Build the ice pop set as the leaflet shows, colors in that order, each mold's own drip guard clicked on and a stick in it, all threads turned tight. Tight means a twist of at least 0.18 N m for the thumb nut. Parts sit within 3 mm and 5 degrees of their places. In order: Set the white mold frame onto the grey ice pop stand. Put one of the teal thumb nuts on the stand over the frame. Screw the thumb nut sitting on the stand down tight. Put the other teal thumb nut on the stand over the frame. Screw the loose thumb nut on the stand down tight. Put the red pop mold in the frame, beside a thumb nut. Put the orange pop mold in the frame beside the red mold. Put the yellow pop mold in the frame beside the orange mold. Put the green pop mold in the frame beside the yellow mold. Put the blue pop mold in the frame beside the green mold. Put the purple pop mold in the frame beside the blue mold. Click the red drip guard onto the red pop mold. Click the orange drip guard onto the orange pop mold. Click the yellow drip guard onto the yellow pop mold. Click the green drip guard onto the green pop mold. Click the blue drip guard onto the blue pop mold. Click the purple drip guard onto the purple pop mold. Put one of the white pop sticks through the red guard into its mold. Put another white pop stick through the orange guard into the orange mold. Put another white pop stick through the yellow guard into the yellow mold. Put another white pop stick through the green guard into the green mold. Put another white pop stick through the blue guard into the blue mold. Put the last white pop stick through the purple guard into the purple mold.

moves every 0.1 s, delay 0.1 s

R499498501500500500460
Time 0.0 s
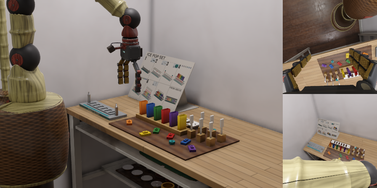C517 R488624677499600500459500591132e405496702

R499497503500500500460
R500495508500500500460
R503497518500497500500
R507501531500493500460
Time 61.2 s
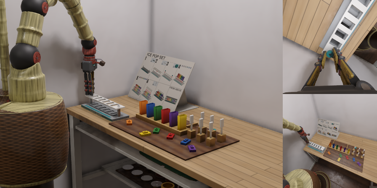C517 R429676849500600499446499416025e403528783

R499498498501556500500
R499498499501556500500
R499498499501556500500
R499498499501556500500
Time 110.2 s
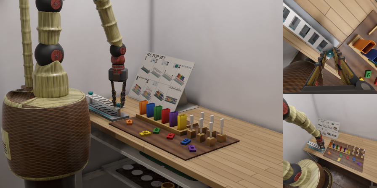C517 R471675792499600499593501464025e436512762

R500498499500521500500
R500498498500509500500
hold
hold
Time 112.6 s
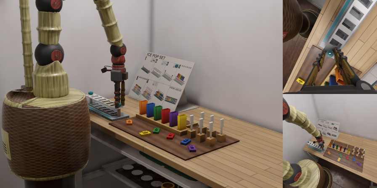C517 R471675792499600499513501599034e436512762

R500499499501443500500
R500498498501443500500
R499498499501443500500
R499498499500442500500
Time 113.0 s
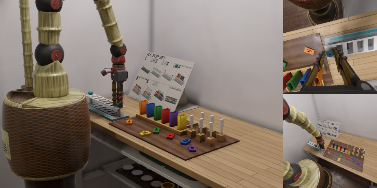C517 R471675792499600500437499578034e436512761

R499499499500442500500
R500499499500443500500
R500499498501443500500
R500498498501443500500
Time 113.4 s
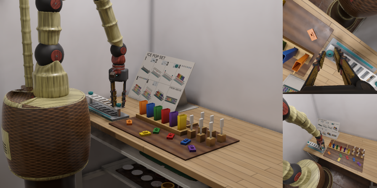C517 R471675792498600499400499508034e436512761

R499498498501443500500
R499498499500443500500
R499499499500442500500
R499499499501442500500
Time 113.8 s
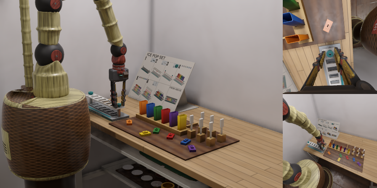C517 R471675792498600499425498434034e436512761

R499499499501443500500
R500498499501443500500
R500498499501443500500
R500498498501452500500
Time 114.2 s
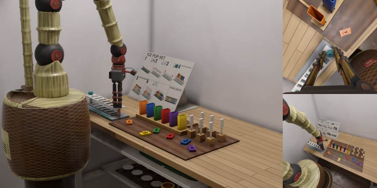C517 R471675792498600499496499400034e436512761

R499499498501464500500
R499499499500479499500
R499498499500491499500
R500498499500498500500
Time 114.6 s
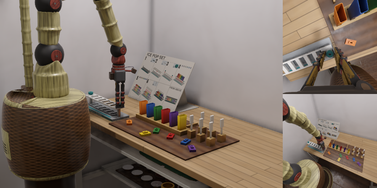C517 R471675792499600499531500405034e436512761

R500498499500500500484
hold
hold
hold
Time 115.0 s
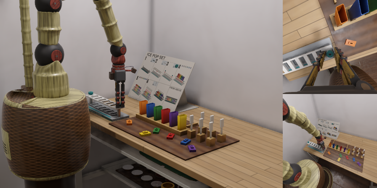C517 R471675792499600499531499405033e436512761

hold
hold
hold
hold
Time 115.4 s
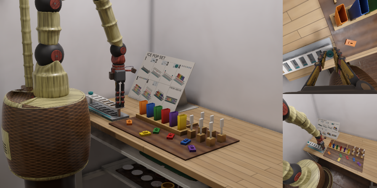C517 R471675792499600499531499405026e436512761

R499499498500501500490
R499499498500509500500
R499499498500521500500
R499499498500536500500
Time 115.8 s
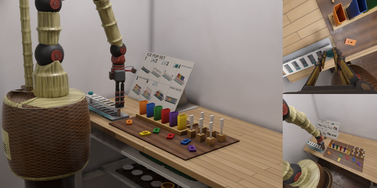C517 R471675792499600499518499402026e436512761

R499499498500548500500
R499499498500555500500
R499499499500556500500
R499499499500557500500
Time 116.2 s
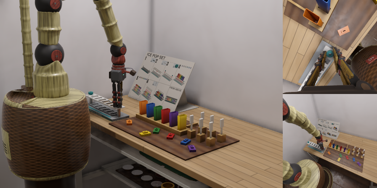C517 R471675792499600499449499414026e436512761

R499499499500557500500
R499499499500557500500
R499499499500556500500
R499499499500557500500
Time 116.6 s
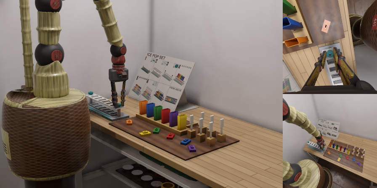C517 R471675792499600500403499477026e436512761

R499499500500557500500
R499499500499557500500
R499499500499556500500
R499499500500557500500
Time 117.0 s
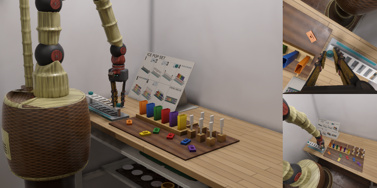C517 R471675792499600499416500554026e436512761

R500499500500557500500
R500499500500557500500
R500499500500557500500
R500499500500557500500
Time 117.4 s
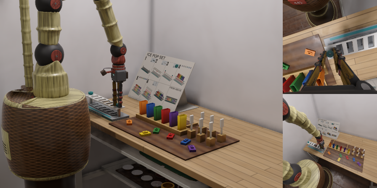C517 R471675792498600500480500598026e436512761

R500499500500557500500
R500499500499556500500
R500499500499556500500
R500499500499557500500
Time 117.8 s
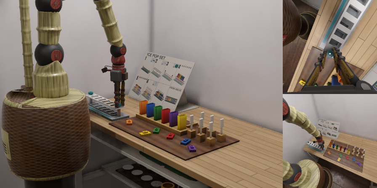C517 R470676792499600500556501583026e436512761

R500499499499557500500
R500499499499557500500
R500499499499556500500
R500499499500548500500
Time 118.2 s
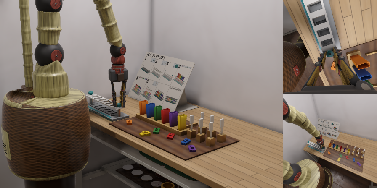C517 R471676792499600499598501518026e436512762

R500499499500537500500
R500499499500522500500
R500499499500510500500
hold
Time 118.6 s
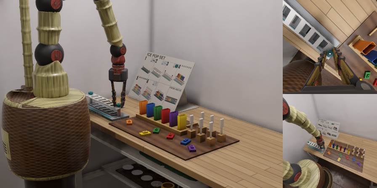C517 R471676792499600499599501484026e436512762

hold
R500499498500501500514
hold
hold
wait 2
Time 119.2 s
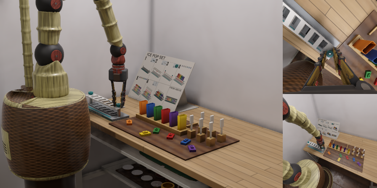C517 R471676792499600499599501483027e437512762

R500498499
hold
hold
R499496499
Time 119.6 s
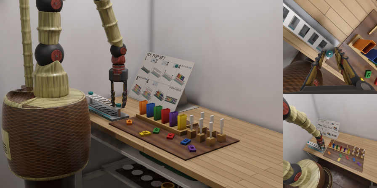C517 R471676792499600499598501483040e436512762

R500492499
R502485497500500500521
R506478494500498500500
R514475490500494500500
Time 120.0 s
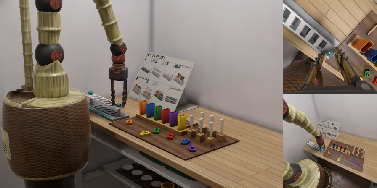C517 R471672792499600499599501483040e434509759

R526477483500488500500
R537483478500484500500
R542489475500481500500
R544492474500480499500
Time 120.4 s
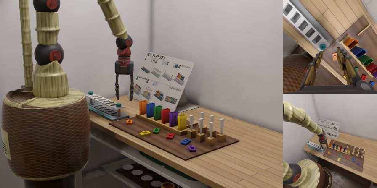C517 R483664785499600500600501500060e437507752

R543494474499480499500
R543495474499481499500
R543496474499481499500
R544496474500481499500
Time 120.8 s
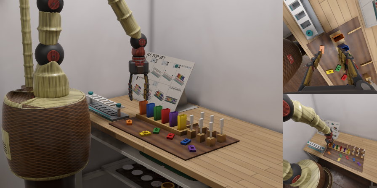C517 R500662775499600500596501528061e445509748

R543497474500480499500
R541499474499481499500
R539499476499483499500
R534500479500486499500
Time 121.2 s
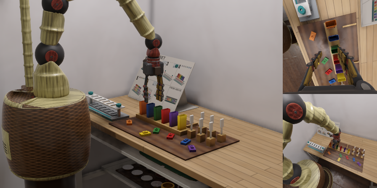C517 R518662765499600500585501552061e454513744

R527502483500491499500
R519504488
R511504493
R505503497
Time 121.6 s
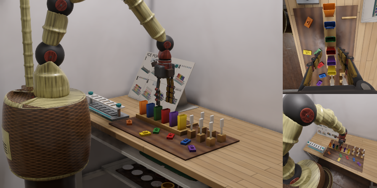C517 R528663759499600500579501561061e460516742

hold
hold
R499499499
hold
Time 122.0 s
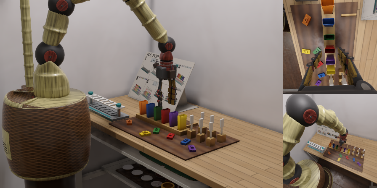C517 R529664758500600500579500561061e460517742

hold
hold
R499498500
hold
R498498501
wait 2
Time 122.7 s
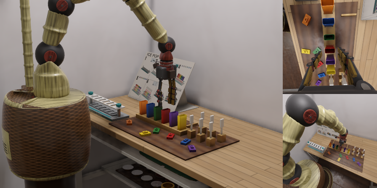C517 R529664759500600500579500561061e460517742

hold
R499498499500499500500
hold
hold
hold
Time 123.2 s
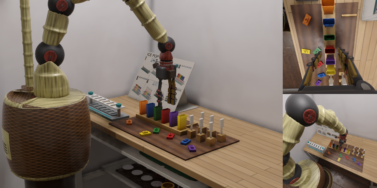C517 R529664759500600500579500562061e460516742

hold
R499503500
R499507500
R499514499
R500519499
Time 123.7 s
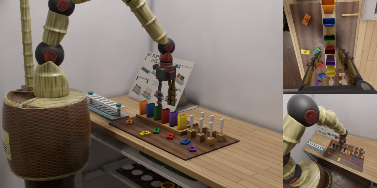C517 R529667759499600500579500562061e462518743

R499521499
R499518500
R499511500
R499505500
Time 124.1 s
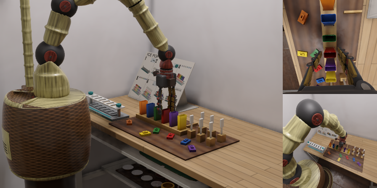C517 R529675759499600500579501562061e466523744

R499502499
hold
hold
hold
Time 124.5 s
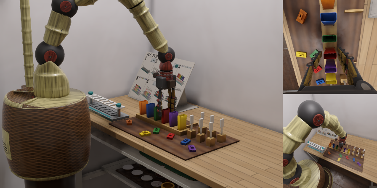C517 R529676759499600500579500562061e467523744

R499498500500500500476
hold
hold
hold
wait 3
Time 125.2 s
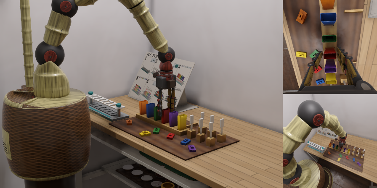C517 R529676759499600500579501562049e467523744

hold
hold
hold
R499496499500500499493
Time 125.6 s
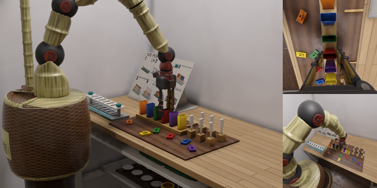C517 R529676759499600500579501562042e467523744

R499491499
R499481499
R499470500500499500500
R499463500500496500500
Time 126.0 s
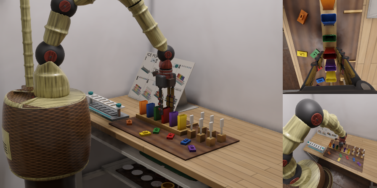C517 R529671759500600500579500562042e463519743

R499461500500490501500
R497463501500485501500
R495467504500482501500
R491472507500480500500
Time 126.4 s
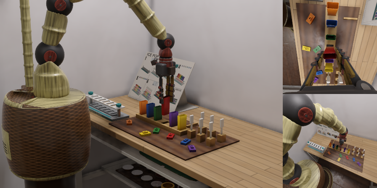C517 R529656759500600500568500573042e455512742

R487476510500480500500
R483480513500480500500
R481484516500480500500
R479489517500480500500
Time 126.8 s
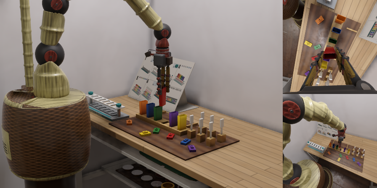C517 R523648764501600500545500589042e447507742

R478492518500480501500
R477495518500480501500
R477497518501480500500
R478498518501480500500
